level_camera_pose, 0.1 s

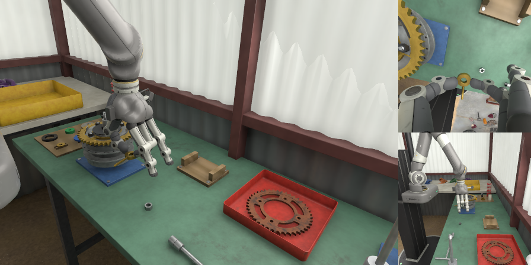R -166 366 608, 0 100 1, 88 0 -48, 24, tips 0 -26 158, 30 101 174, 0 21 160, -30 95 176. Base. Camera 1243, 2 44 90, 100 -5 0
R459592402500600501588500452024t500500500i500500500m500500500r500500500 B500500500

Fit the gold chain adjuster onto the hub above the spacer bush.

R453585409500600500600499494009t500509496m500487494
